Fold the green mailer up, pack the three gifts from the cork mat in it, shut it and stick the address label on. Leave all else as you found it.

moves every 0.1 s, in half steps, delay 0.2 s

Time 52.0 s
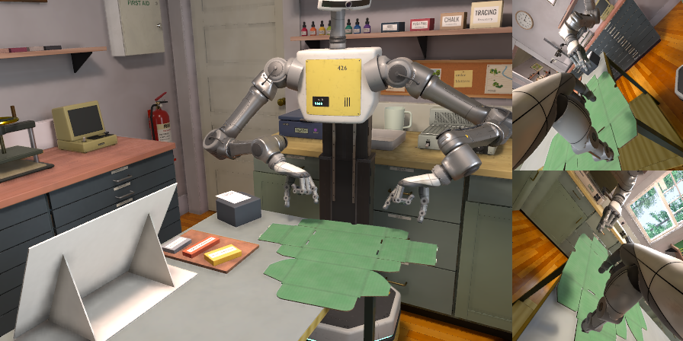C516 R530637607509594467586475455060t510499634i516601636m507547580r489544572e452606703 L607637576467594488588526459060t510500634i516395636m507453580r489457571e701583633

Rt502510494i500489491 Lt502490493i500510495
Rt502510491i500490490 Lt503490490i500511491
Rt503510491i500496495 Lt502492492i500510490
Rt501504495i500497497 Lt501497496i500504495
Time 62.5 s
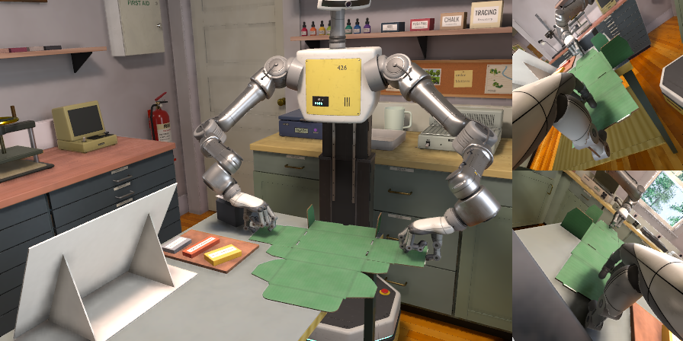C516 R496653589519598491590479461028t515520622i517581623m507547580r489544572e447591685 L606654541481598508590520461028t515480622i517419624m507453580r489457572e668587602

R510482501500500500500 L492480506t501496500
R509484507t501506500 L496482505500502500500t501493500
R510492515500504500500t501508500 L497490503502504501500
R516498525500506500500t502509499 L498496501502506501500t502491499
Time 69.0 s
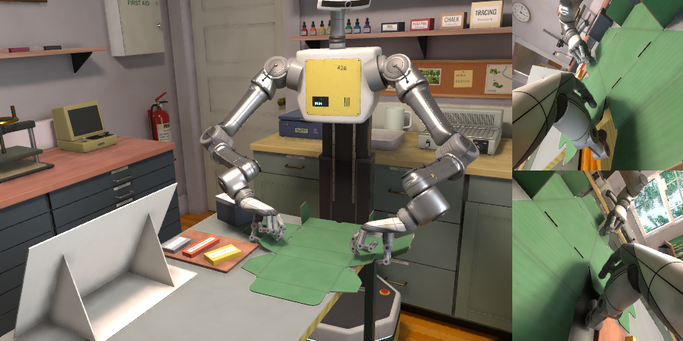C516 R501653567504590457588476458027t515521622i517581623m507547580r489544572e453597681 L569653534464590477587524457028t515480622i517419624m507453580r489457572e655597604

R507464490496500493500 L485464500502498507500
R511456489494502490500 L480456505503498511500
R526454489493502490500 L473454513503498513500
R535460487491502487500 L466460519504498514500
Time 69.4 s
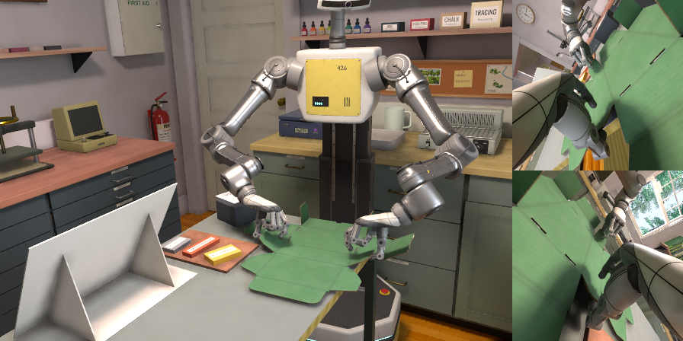C516 R504647564507589455587472458028t515520622i517581623m507547580r489544572e454596679 L564647535461589478587527458028t515480622i517419624m507453580r489457572e655597603

R540466484489502487500 L461468522506498516500
R542480483490504485500 L456480523505498520500t500499500
R544492483488504482500 L457490521505496520500t500498500
R540502482486504482500 L459500522504496522500
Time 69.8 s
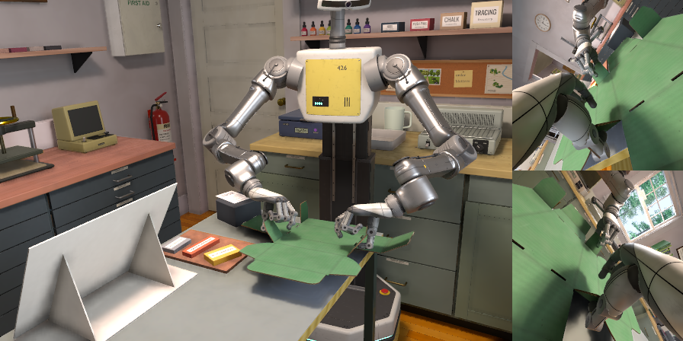C516 R512640560514585449583462459029t514519622i517581623m507547580r489544572e456598678 L557640538452585480584538461030t514482622i517419624m507453580r489457572e654599604

R537508485484504483500 L463510521504496522500t501495500
R536518489484502483500t502509500 L465518521504498522500t502490500
R527526491486504484500t501506500 L475526516504498522500t501494500
R519530493487504486500 L482530512503496519500
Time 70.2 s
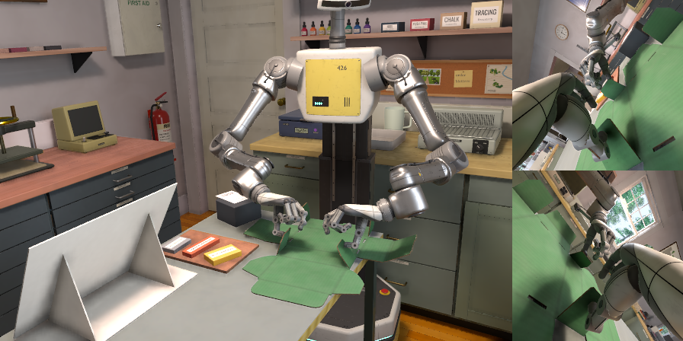C516 R520641556523577441576448461030t514518622i517581623m507547580r489544572e462603677 L548640542440578481578552464029t515481622i517419624m507453580r489457572e650605609

R513530497489502489500 L487532509502496515500e474518511
R508524500491500493500 L492526508499498510500
R506520502497500497500 L494520507500500506500t500501500
R504510501499500498500t500499500 L496512505t500502499
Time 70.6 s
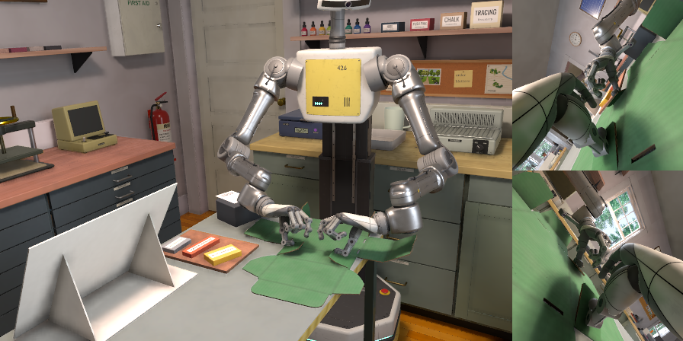C516 R524647554529569434570438465025t515523622i517581623m507547580r489544572e470608678 L544647544431570482571562467024t515476622i517419624m507453580r489457572e644610613

R502504501502500501500 L497508503501500498500
R500486500512498510500t500498500 L498490501500502485500t500502500
R497464503519496520500 L502468499499504475500t500503500
R485444508520494524500 L514446494496504470500t499503500
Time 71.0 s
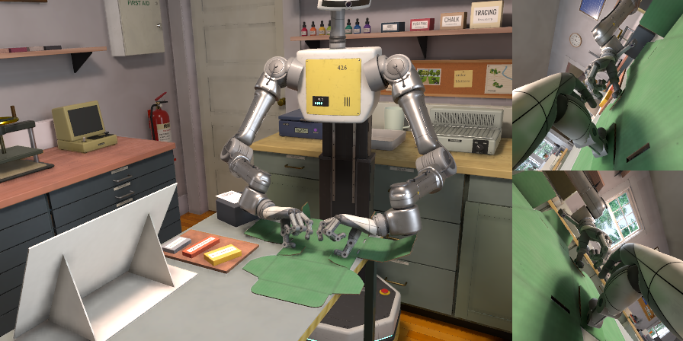C516 R525648554528570435571439465025t515523622i517581623m507547580r489544572e472610677 L544647545431570481572561466025t515477621i517419624m507453580r489457572e643610613

R474440520518496526500t500502500i500498500 L527444493495506467500t500499500i500502500
R461448529513500527500t501505500i501495500 L529464493499506466500t501496501i500505500
R456460538507502527500 L527486493504504464500
R467468557504504530500t501504500i501495500 L524498494508504465500t501496500i501505500
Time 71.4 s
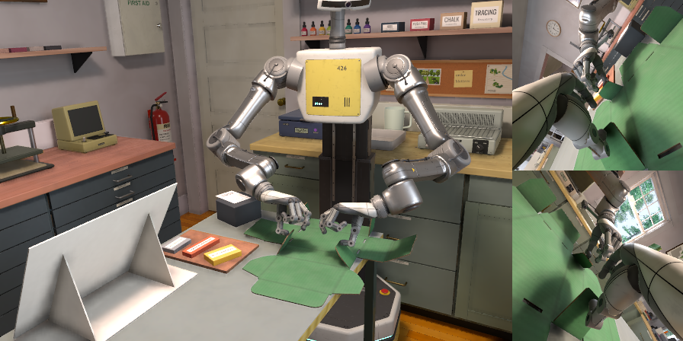C516 R520638556516583446581458459025t515522622i517580623m507547580r489544572e460598673 L548639543449584481582542462026t515479622i517420624m507453580r489457572e650602606

R489468578503504534500t500503499i500496499r500500499 L522500494508504465500t500499500i500501500
R515472589502504538500t501512497i502489496m500500497r500500497 L525502492508502463500t500492498i501508498m500500499r500500498
R535480591502504538500t499500500i499500500m500499500r501500500 L525502492508502463500t500499500i500501500m500500501r501500500
R547490592502504532500t500506499i501494499m500500499r500500499 L522504487508504463500t500497499i500503499m500499500
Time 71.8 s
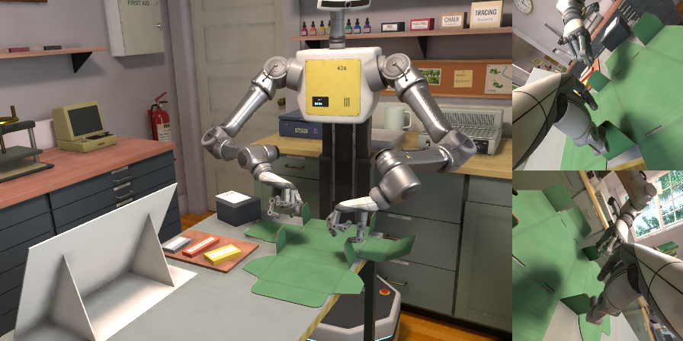C516 R514631569495586449587479456017t516527622i518574623m507547580r489544571e455598681 L554639541472595487590521461020t516475622i517425623m507453580r489457572e651593598

R549498593501504525500t499495502i499505503m500500502r500500502 L516504486507504467500t500501501i500498501m500500501r500500501
R544502589502502515500 L508502492504502478500
R541506584i499504501
R537508575
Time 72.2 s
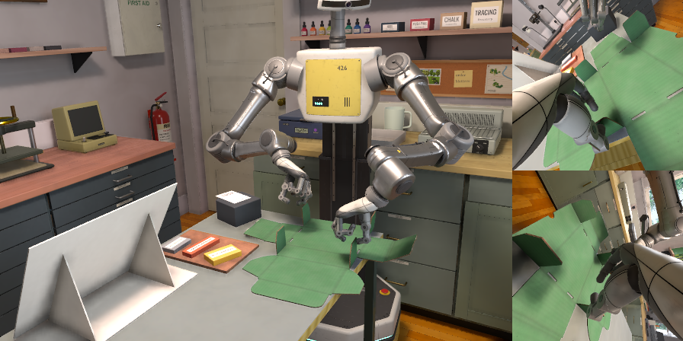C516 R522629588475583450588499453012t516531622i518571623m507547579r489544571e458605688 L559641538496600493591501460016t516472622i518427623m507453580r489457571e645585591

R532508565 L499496502
R525508551
R518506538
R511502522
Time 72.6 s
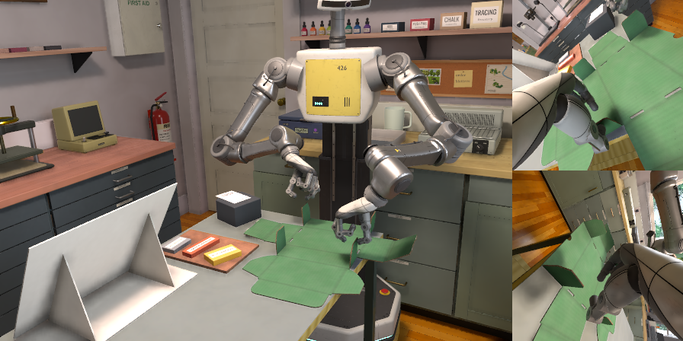C516 R529631603474583450588500453016t516528622i517574623m507547580r489544572e461611696 L560641538498600493591499460016t516472622i518426624m507453581r489457571e643584590

R504500509
hold
hold
R502520501499500502500t500502500i500499500 L504500499t500498500i500502500
R504542499t500503499i500498499r500500499 L508500494t500497499i500502499m500500499
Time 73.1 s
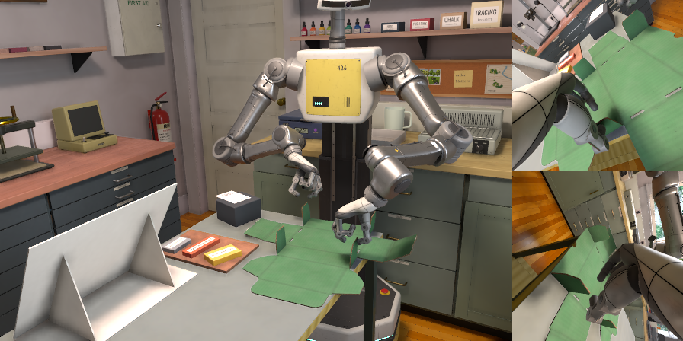C516 R531631607474583451588500453016t516528622i517574623m507547580r489544572e462613699 L559641538497600493591500460016t516472622i518426624m507453581r489457571e643584590

R504546499t501507498i501494498m500500498r500500497 L508500492t501492498i501507498m500500497r500499498
R502536501t500502500i500499500m500501500r500499500 L506498493t500498500i500501500m500499500r500499500
R499520502t500499501m500500501r500500501 L503498497t500501501m500500501r500500501
Rm500500501 L500498500r500501501
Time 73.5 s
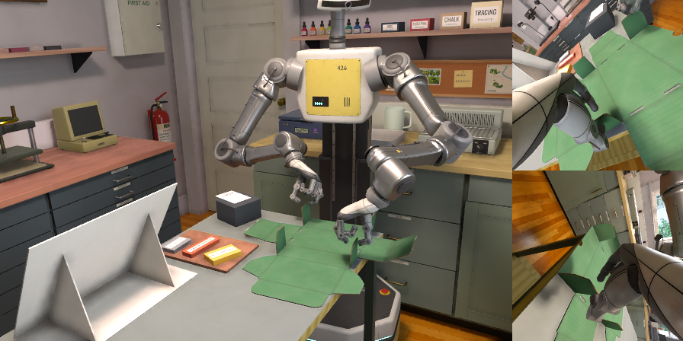C516 R532638606473583451588501453012t516531622i518572623m507547580r489544570e464615702 L561641537497600493591500460012t517469622i518429623m507453579r489457571e643584590

hold
Rt500502500i500499501 Lt500498500i500501500
Rt501506500i501496501 Lt501494500i500505500
Ri501495500
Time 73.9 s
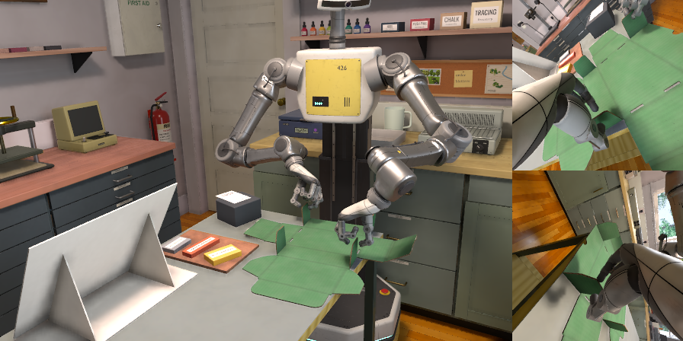C516 R532641606473583451588501453013t516530623i518572623m507547580r489544571e465616703 L561641536497600493591500460012t516470623i518428623m507453580r489457571e643584590

Rt501506500i501494500 Lt501494500i500505500
Rt501506500i500494500 Lt501495500i501505500
Rt501506500i500495500 Lt501494500i501505500
Rt501506500i500494500 Lt501494500i501505500
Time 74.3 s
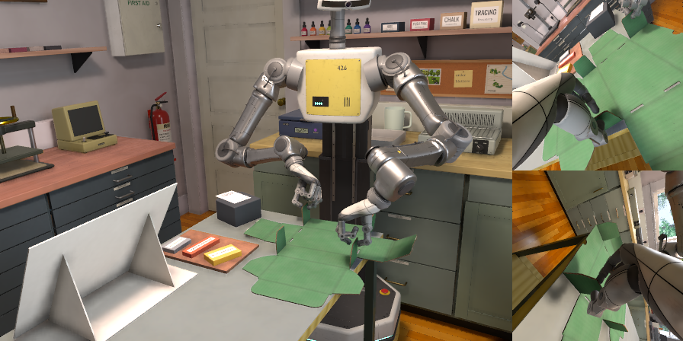C516 R532641606473583451588501453005t517536623i519567624m507547580r489544571e465616703 L561641536497600493591500460004t517464623i518433624m507453580r489457571e643584590

Rt501506500i501494500 Lt501495500i500505500
Ri501494500 Lt501495500i500505500
Rt500501499i500498499 Li500505500
Rt501511495i502489493m500500499r500500498 Lt501494497i501505497
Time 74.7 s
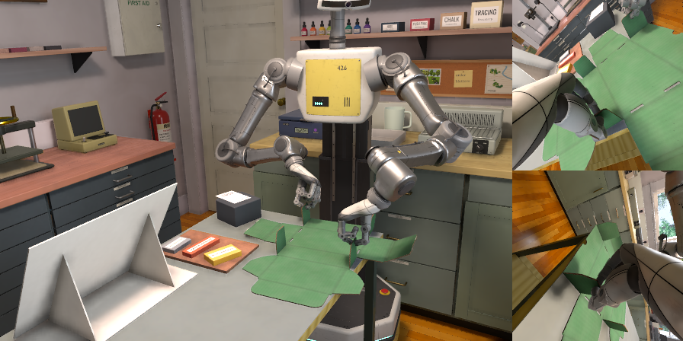C516 R532641606473583451588501453000t518544623i519561625m507547580r489544571e465616703 L561641536497600493591500460000t518457623i519439624m507453580r489457571e643584590

Rt503522488i505479485m500500497r500500497 Lt502484491i503516490m500500497r500499497
Rt504530483i506473480m500500496r500500497 Lt503474484i505524482r500500497
Rt503528484r500500497 Lt504471484i505526481m500500496r500500497
Rt503528484m500500497r500500497 Lt503472484m500500497r500500497
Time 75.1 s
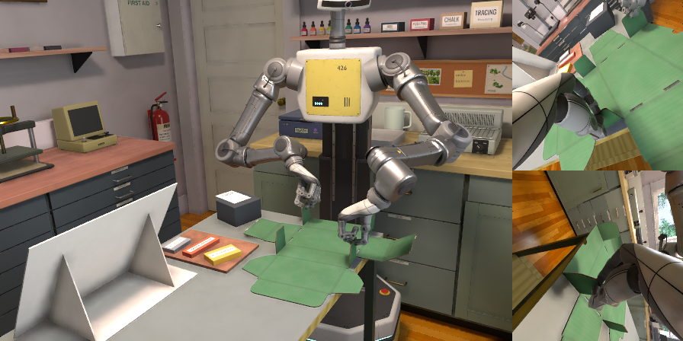C516 R532641606473583451588501453000t519545622i519559623m507547578r489544569e465616703 L561641536497600493591500460000t519455622i522441623m507453579r489456570e643584590

R495498503500498500500t503528484m500500497r500500497 L499498504500498500500t504472484m500500497r500500497
R489498501t503527484m500500497r500500497 L497498503500496500500t504472483m500500497r500500497
R481498501500496500500t503527483m500500497r500501497 L495496505500496500500t504472483m500500497r500499497
R477498500500494500500t503527483m500500497r500501497 L492496506500494500500t504472483m500500497r500499497
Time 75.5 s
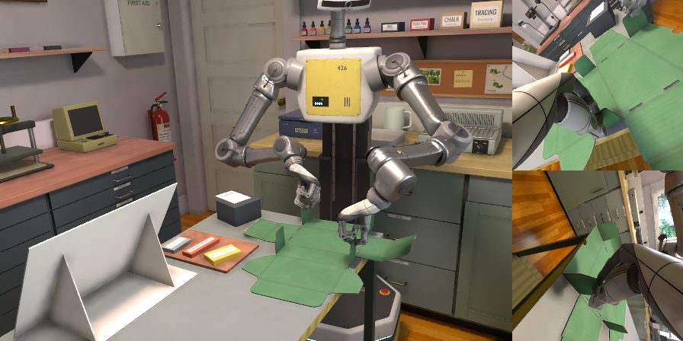C516 R531641606474583450589501454000t519546622i520559623m507547574r489544566e464615703 L561641536497600493592500461000t519454622i520441623m507453575r489457566e643584590

R475498499500492500500t503527484m500500497r500501497 L492498508500492500500t504472483m500500497r500499497
R475498499500492500500t503527484m500500497 L492498508500492500500t504472483m500500497r500499497
R479498500t503527484m500501498r500501498 L494498507t504472483m500499497
R485500500500496500500t503527484m500501498 L495498505500496500500t504472484r500499499
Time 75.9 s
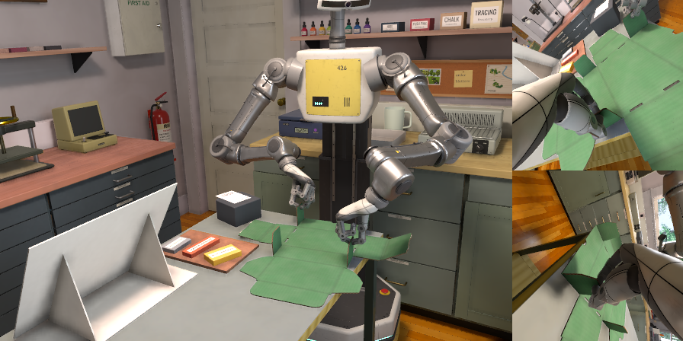C516 R527641606476583449591500458000t519546622i520559623m507547570r489545562e459612704 L559641537498600493594500465000t519454622i520441623m507453571r489455562e643585591

R496504501t504527484m500501499r500502499 L497502503t504472484r500499499
R504508499502500499500t504527484m500501499 L496506505498500499500t504472483m500499499
R505506495512500495500t504527484 L500506508489500503500t504472483
R500504492521500491500t504527484 L503506511482500505500t504472484
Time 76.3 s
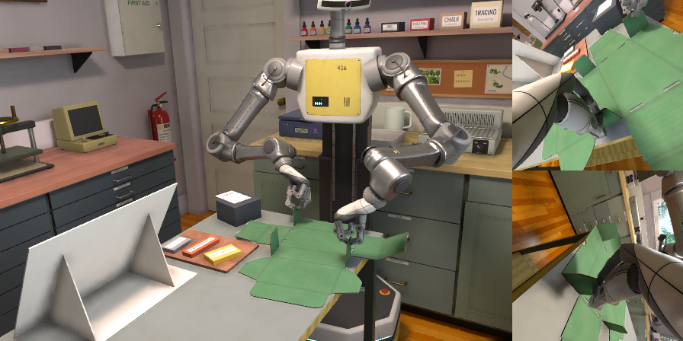C516 R524641605478583448592500460000t519546622i520559623m507548568r489546560e455609704 L558642538498600493594500467000t519454622i520441623m507452568r489454560e643585591

R493502488528500489500t504527484 L506504516477500508500t504472484
R490500483530500488500t504527484 L507502521475500510500t504472484e549518526
R489498478533500486500t504527485 L508502523472500511500t504472484
R488498476533500486500t504527485 L509504527470502510500t504472484
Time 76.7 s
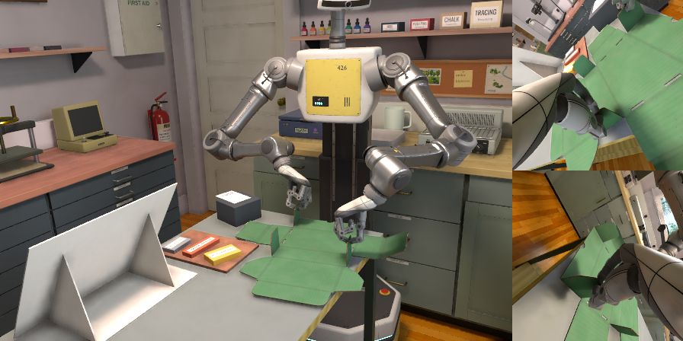C516 R525641604483591461592500460000t519546621i520559623m507549568r489547560e453604697 L559641539493598479595499468000t519454622i520441623m507451568r489454560e649588594

R487500472533500486500t504527485 L510504530468502512500t504472483
R486502469535500485500t504527485 L511506534466502511500t504472483
R484504467535500485500t504527485 L512510539466502511500t504472483
R485506465531502486500t504527485 L512514541470502510500t504472483
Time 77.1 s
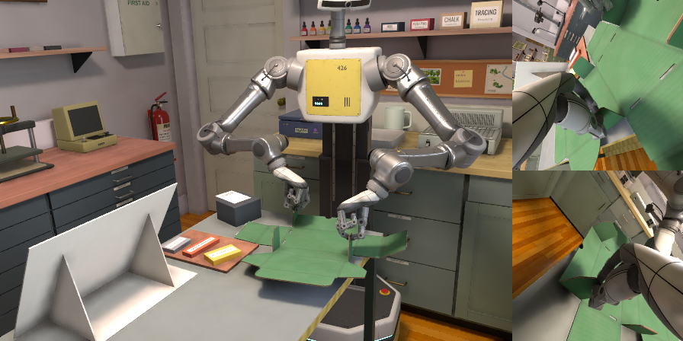C516 R523640600492598484592501461000t519546621i520559623m507549568r489547560e449595685 L560640543486590458595500468000t519455622i519441623m507451568r489454560e660593602

R482510466520510481500t504527485 L512518539t504472484
R481512470510518478500t504527485 L510522538t504472484
R482518474500522477500t504527485 L509528536504502499500t504472484
R484520477491526479500t504527486 L509532534507502498500t504472484
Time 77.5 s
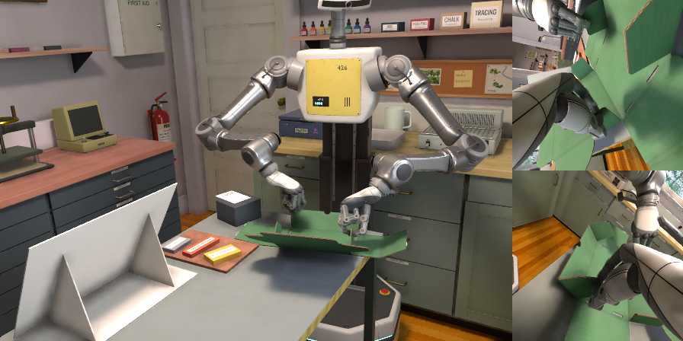C516 R520640594505600502590497457000t519546621i520559623m507549568r489547560e449588676 L563640549481580443595500468000t519455622i519441623m507451568r489454560e668600613

R485522479489528478500t504528486 L510534530507502498500t504472484
R488524482489526478500t504528486 L509534527507502498500t504472484
R492526483492520483500t504528485 L509536521507502498500t504472484
R496526484497512489500t504528485 L506536516t504471484
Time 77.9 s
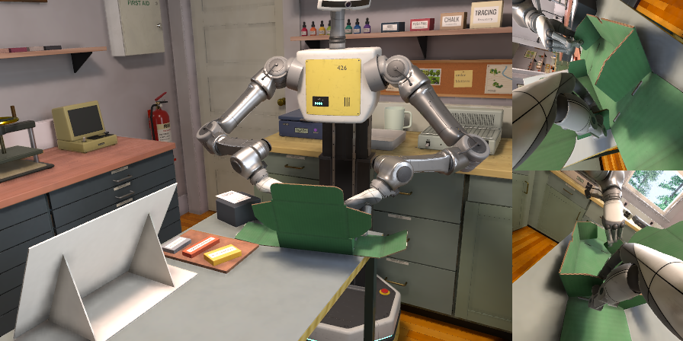C516 R517642589520598496580481443000t519545621i520560624m507549568r489547560e450593682 L565645555481582446595500468000t519455622i519441623m507451568r489454560e671602617

R500526485500506494500t503527486i506472479 L505532512505500497500t504471483
R502528486501502496500t503527487 Lt504470483
R503530488503502497500t503527487 Lt504470482
R504528493503502497500t503527487 L501520502507502498500t504470482
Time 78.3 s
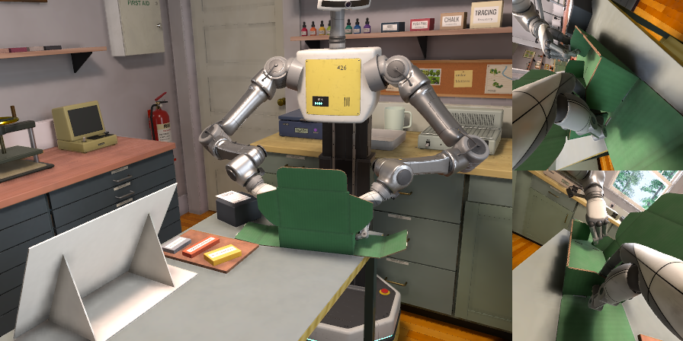C516 R515645586527596493574475438000t519545620i519561624m507549568r489547560e451597684 L566648558482582446595500468000t519456623i520442623m507451564r489454560e672603619

R505518495t503527487 Lt504470482
R504514499t503527487 Lt504470482
Rt503527488 Lt504470482
Rt503527488i506471478 Lt504470482
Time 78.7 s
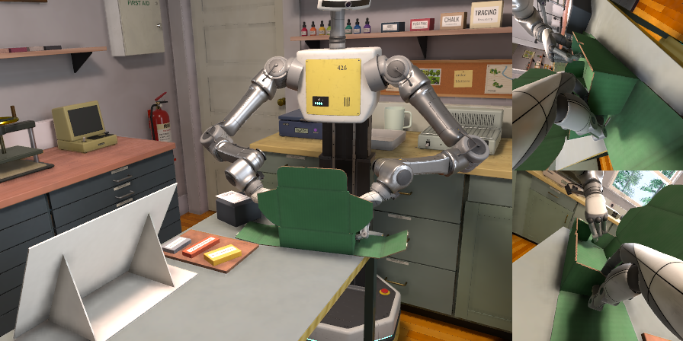C516 R515648584528596494574475438000t519545620i519561625m507549567r489547560e453597682 L566648558482582446595499467000t519456623i520443623m507451564r489454560e672603619

Rt503526487i507471477 Lt504470482
R504512501494502500500t503526487 Lt504470482
R504512501486502504500t503526488 Lt504470482
R504512501482502505500t503526488 L501522502503502503500t504470482
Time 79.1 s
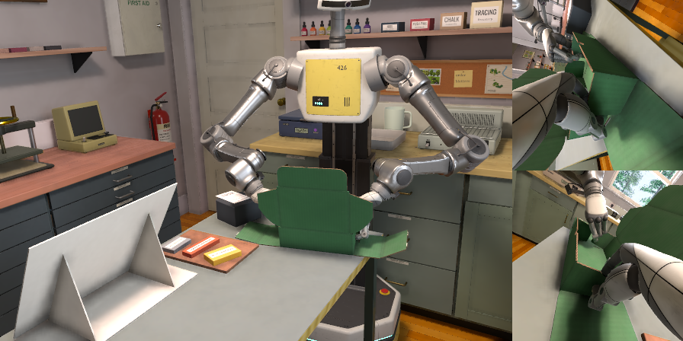C516 R515648584528596493574474438000t519545620i519561625m507549567r489547560e453597683 L566648558482582446595499467000t519456623i520443623m507451564r489454560e672603619

R506512502482502505500t503526488 L503524505497502510500t504470482
R506510502489502503500t503526489 L505524505497500512500t504470482
R504510499496502501500t503526489 L503524505497502512500t504470482
Rt503526489 L503524505496502513500t504469482
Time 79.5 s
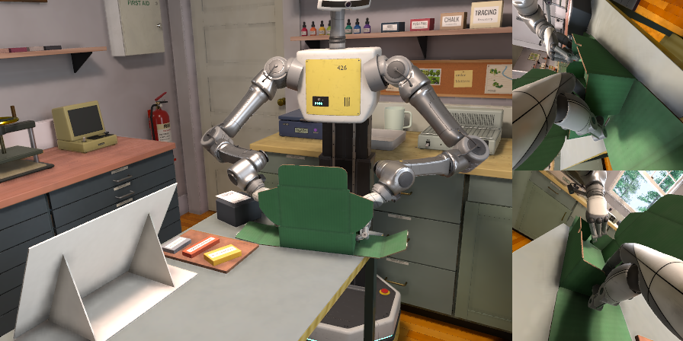C516 R515648584523595481575470442000t519546620i519561625m507549567r489547560e453600687 L566648558478579443594503467000t518456623i520443622m507451565r489454560e673604622

R504512499501502498500t503526489i507470476 L503524505496502513500t504469482
R504512499507502496500t503526489 Lt504469482
R503512497516502494500t503526489 Lt504469481
R503512497521502493500t503526489 Lt504469482
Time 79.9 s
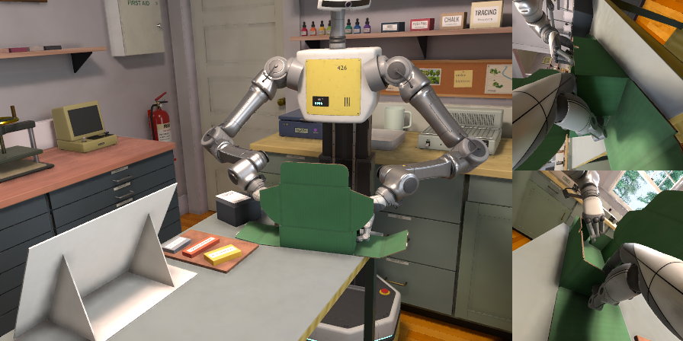C516 R515648584524595481575470442000t519546620i519561625m507549567r489547560e453600687 L566649559471573438594509466000t518457623i520444622m507450565r489454560e675606627

R503514497521502493500t503528485i506471478 Lt504469482
R503514497516502494500t503528484r500500501 Lt504469482
Rt503528485 Lt504469481
Rt503528485 Lt504469481
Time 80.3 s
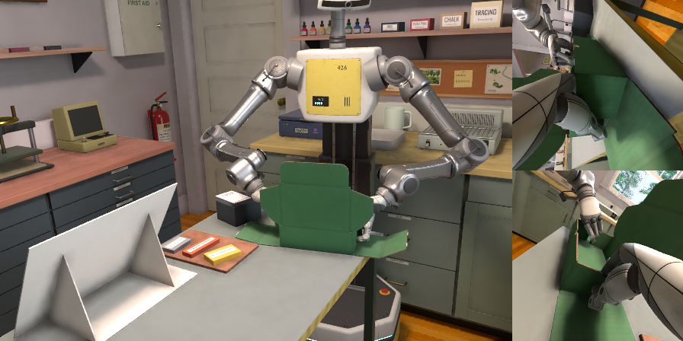C516 R516647584527596492574474439000t519545621i520561625m506549567r489547559e453598684 L566649559471573439594509466000t518457623i520444622m507450565r489454560e675606627

Rt503528485 Lt504469481
R502516499t503526487i505473480 Lt504471483i505521484
R505518497t502521490i504477484 L498516501t503475487i504517489r500499500
R507522496t502518492i504480487 L495514503t503479489i503514491
R507524496t502516494i503482489 L493512502t502481491i502512493
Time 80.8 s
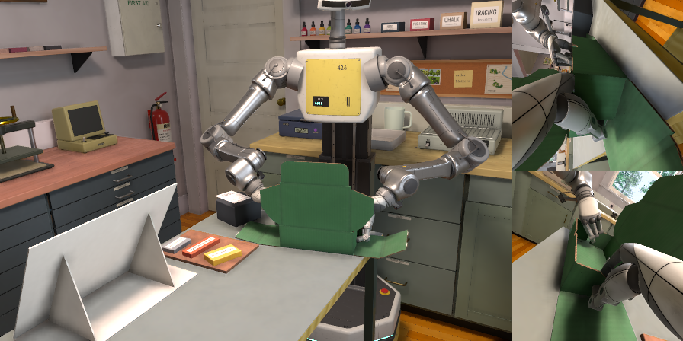C516 R516647584527596492574474438000t519545621i520561625m506549567r489546559e453598683 L566650559471573438594509466000t518457623i520444622m507450565r489454560e675607628

R507526498t502515495i503484490 L493510502t502486494i502509495
Rt501514495i503485491 Lt501495498i500503498m500500501
R502524499t501513495 Lt500500499i498500500
Rt501513495i503486492 Li499499500
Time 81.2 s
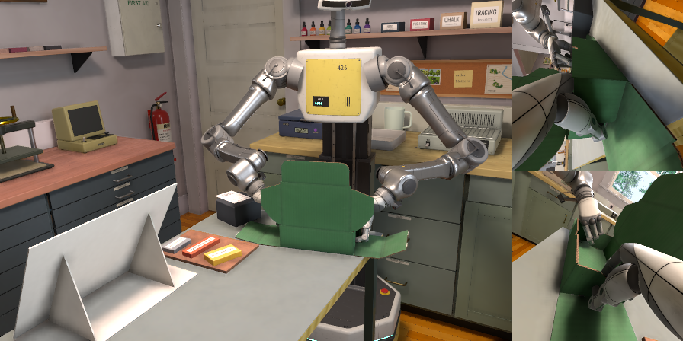C516 R517648584528596492574473438000t519544622i519561625m506549568r489546559e453598683 L565650559471573439594509466000t518458624i522444623m507451566r489453560e675607628

Rt501512496 L501506498502500501500t500500499
Rt501512496i502487493 Lt500501500i499499499
Rt501511496 Lt499503500i499497499m500501501r500501501
Rt501511496 Lt499507500i498492500m500500504r500502504
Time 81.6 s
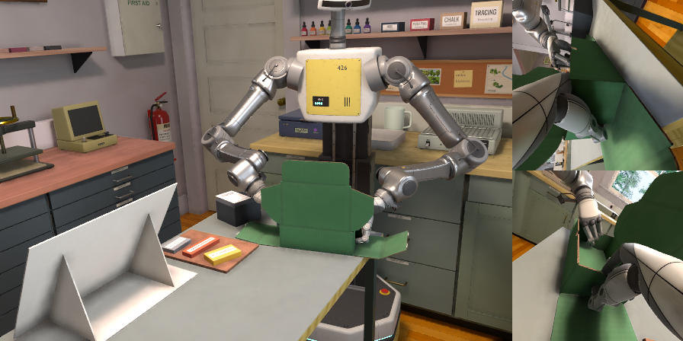C516 R517648584528596492574473439000t519544622i519561625m506549568r489546559e454598683 L565651559470574439594510466000t518459623i520442623m507450566r489453560e675607627

Rt501511496 L498500499t498509499i498489501m500503508r500501505
Rt501511496 Li499491501m500502509r500501506
Rt501511496 Lm500502508r500501506
Li500498500m500500506r500501505
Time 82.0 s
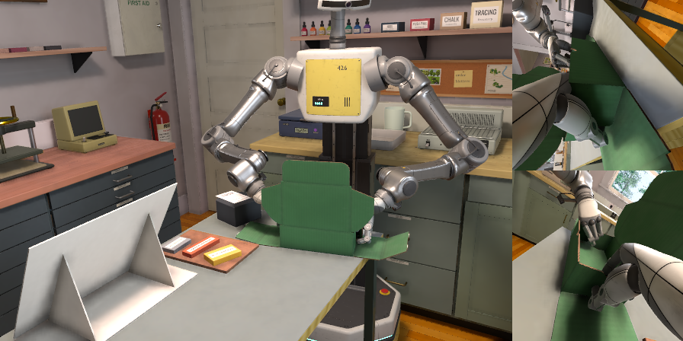C516 R517648583528596492574473438000t519544622i519561624m506549568r489546559e454598682 L565651559470574440594510466008t517467623i518433623m507452572r489454564e675607627

L500494500t500501500i500498500m500500503r500501504
L500470500t499505500i499495500m500499503r500501502
L498442499t499508500i499492500e505488489
L498424499507502498500t499509500i499491500e507474475
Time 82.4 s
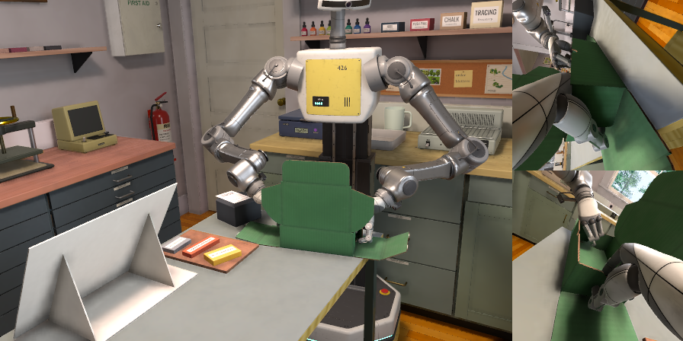C516 R517648583528596492574473438000t519544622i519561624m506549568r489546559e454598682 L565650559470574440594510466012t516470622i518429623m507453579r489456570e675607627

L501416498513502497500i499494500e512458458
L512420493522502496500e520434441
L527434491531504494500e526418437
L549460487538504492500t500501500m500501500e533412447
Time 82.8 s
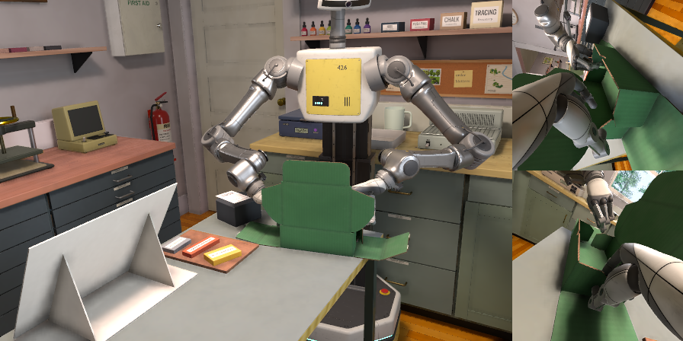C516 R517648583528596492574473438000t519544622i519561624m506549568r489546559e454598682 L565634559471578445593511466026t515479622i517419623m507452581r489456571e677601622

L567484481538504492500e534418462
L576498480537504494500e528430473
L576502480537504494500e518448480
L576504480540504492500
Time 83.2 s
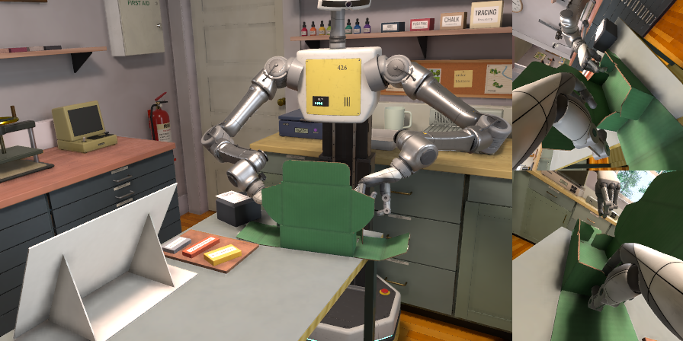C516 R517648583528596492574473438000t519544622i519561624m506549568r489546559e454598682 L577627557474591467593514467027t515480622i517419623m507453581r489456571e684585612

L572510479538504492500
L562526478537504494500
L551546481535504493500
L533556486522504496500
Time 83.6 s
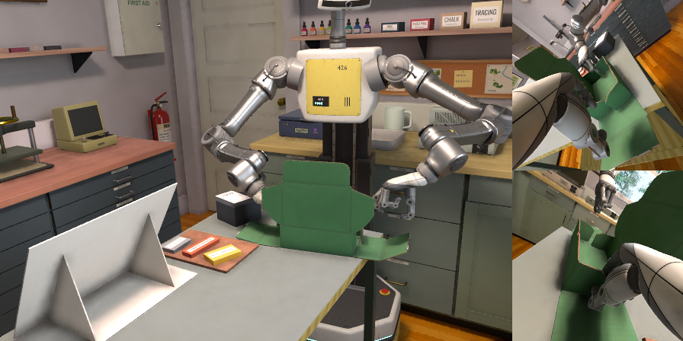C516 R517648583528596492574473438000t519545622i519561624m506549568r489546559e454598682 L593629554478597492593519468027t515480622i517419623m507453581r489456571e687576609

L519556491
L512548493
L508538494
L503522497
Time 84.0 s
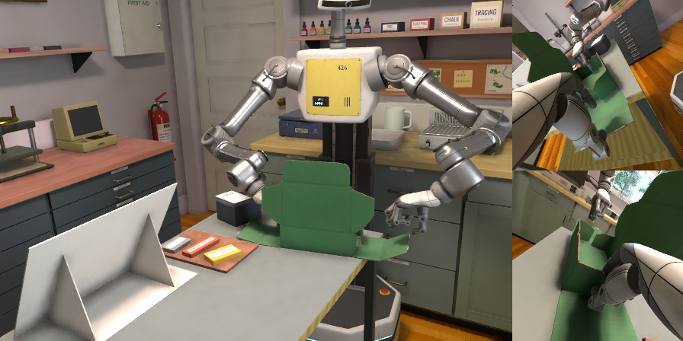C516 R517648583528596492574473438000t519545622i519561624m506549568r489546559e454598683 L600640551480598506593521469027t515480622i517419623m507453581r489456571e681579606

L500506500501500498500
hold
hold
hold
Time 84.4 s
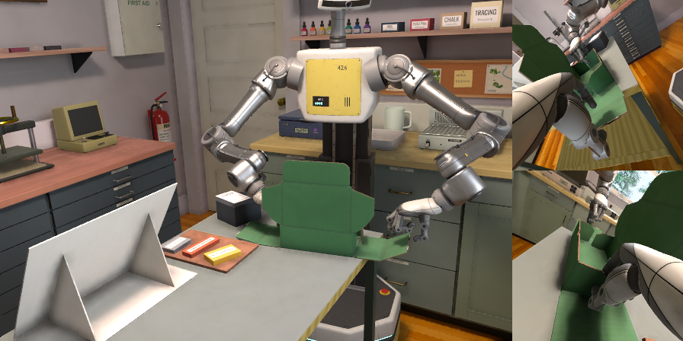C516 R517648583528596492574473438000t519545622i519561624m506549568r489546559e454598682 L601644551480598506593521469027t515480622i517419623m507453581r489456571e680582606

hold
L498500499
L497502497
hold
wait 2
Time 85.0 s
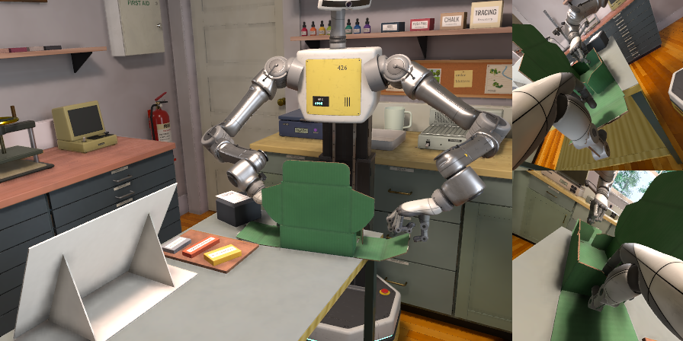C516 R517648583528596492574473438000t519545622i519561624m506549568r489546559e454598682 L600645550480598507593521469027t515480622i517419623m507453581r489456571e679582606

L477488516493500502500
L452476532488500505500
L431468545484502506500e514498510
L422464551482502505500
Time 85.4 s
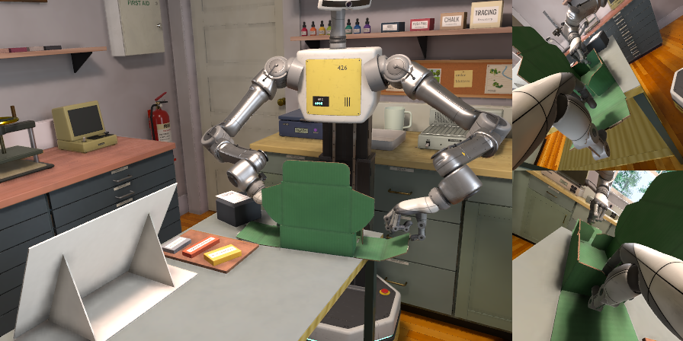C516 R517648583528596492574473438000t519545622i519561624m506549568r489546559e454598683 L597643552479598504593521468027t515480622i517419623m507453581r489456571e680582607

L417462554479502507500
L419466552481502509500
L433488546483504508500
L449514534484502506500
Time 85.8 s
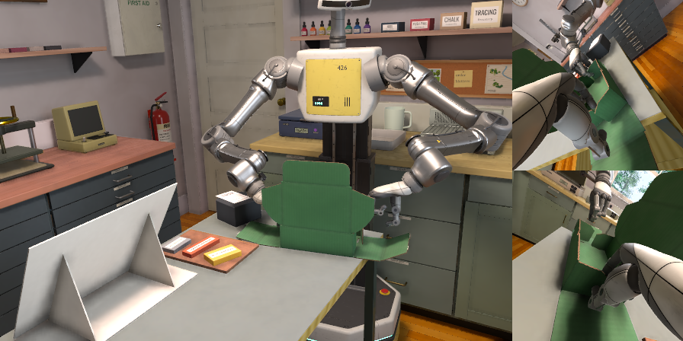C516 R517648583528596492574473438000t519545622i519561624m506549568r489546559e454598682 L583637561476597492591520465027t515480622i517419623m507453581r489456571e682582609

L469536521486502506500
L485546508488502505500
L480534498
L462512494498500501500
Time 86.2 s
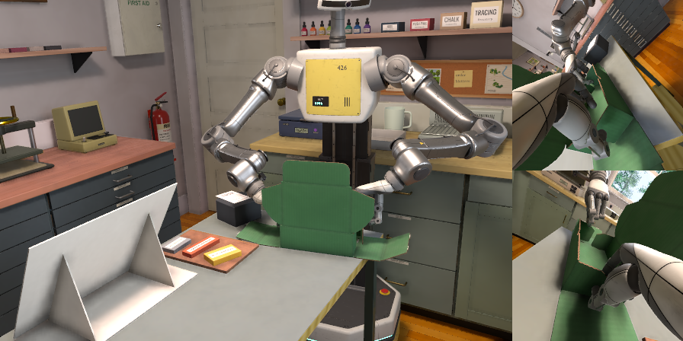C516 R517648583528596492574473438000t519545622i519561624m506549568r489546559e454598682 L571639568471594480590519460027t515480622i517419623m507453581r489456571e680587611

L446500500
L445500512
L447498525
L456498538
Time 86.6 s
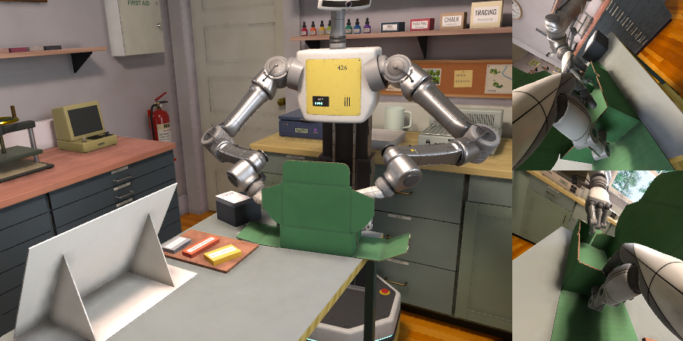C516 R517648583528596492574473438000t519545622i519561624m506549568r489546559e454598682 L563642568470593479589519460028t515480622i517419623m507453581r489456571e675592610

L468500549
L479500552
L490500535t500499500
L498500506
